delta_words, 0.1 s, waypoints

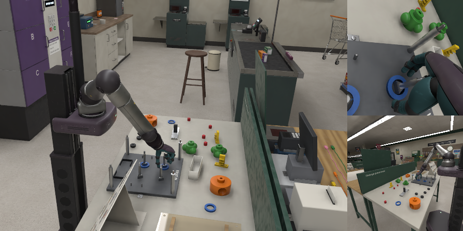R -16 921 1464, 1 100 -3, 74 2 68, 57, tips 16 10 124, 23 83 125, 6 82 125, -10 41 58, -22 41 53. Base. Camera 964, 1 40 91, 100 -4 0

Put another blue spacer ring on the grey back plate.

R right 4 up 57 away 58 ccw 6 open 2t499500500i500501500m500501500r500499505l501498506
